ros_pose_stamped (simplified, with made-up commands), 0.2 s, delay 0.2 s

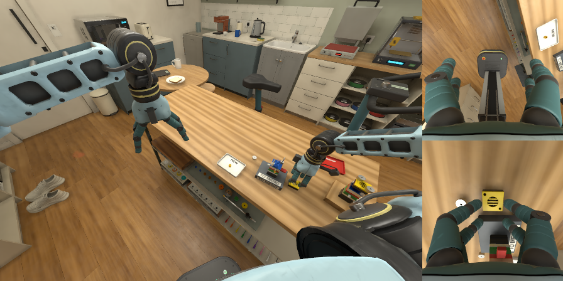R 297 -486 54, 0 -1 -100, -59 81 -1, 33, tips 18 -24 131, 19 25 131, -19 25 131, -19 -25 131. L 457 -2 312, 0 0 -100, 0 -100 0, 112, tips 19 66 131, 19 -66 131, -19 -66 131, -19 66 131. Base. Camera 129 -31 607, 66 -25 -71, -35 -94 0
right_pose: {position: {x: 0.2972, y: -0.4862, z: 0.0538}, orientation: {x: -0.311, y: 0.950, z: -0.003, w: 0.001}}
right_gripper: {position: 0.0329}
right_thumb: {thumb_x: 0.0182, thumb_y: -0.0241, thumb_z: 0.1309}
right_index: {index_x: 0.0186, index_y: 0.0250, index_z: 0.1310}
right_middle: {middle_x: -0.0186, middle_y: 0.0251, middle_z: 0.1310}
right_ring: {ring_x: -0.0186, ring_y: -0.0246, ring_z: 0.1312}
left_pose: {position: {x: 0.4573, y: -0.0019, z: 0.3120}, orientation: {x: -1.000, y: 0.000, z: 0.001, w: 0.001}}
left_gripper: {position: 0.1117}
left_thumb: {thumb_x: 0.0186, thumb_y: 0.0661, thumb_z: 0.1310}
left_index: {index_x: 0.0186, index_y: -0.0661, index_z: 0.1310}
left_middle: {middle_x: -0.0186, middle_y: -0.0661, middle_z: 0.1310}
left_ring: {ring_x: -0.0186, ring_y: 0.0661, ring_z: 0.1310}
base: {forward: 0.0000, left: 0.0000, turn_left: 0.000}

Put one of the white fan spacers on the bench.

right_pose: {position: {x: 0.3372, y: -0.4602, z: 0.1446}, orientation: {x: -0.353, y: 0.936, z: -0.001, w: -0.002}}
right_gripper: {position: 0.0227}
right_thumb: {thumb_x: 0.0182, thumb_y: -0.0192, thumb_z: 0.1303}
right_index: {index_x: 0.0186, index_y: 0.0186, index_z: 0.1295}
right_middle: {middle_x: -0.0186, middle_y: 0.0193, middle_z: 0.1295}
right_ring: {ring_x: -0.0186, ring_y: -0.0169, ring_z: 0.1300}
left_pose: {position: {x: 0.4574, y: -0.0017, z: 0.3120}, orientation: {x: -1.000, y: 0.000, z: 0.000, w: 0.001}}
base: {forward: 0.0000, left: -0.0001, turn_left: 0.000}
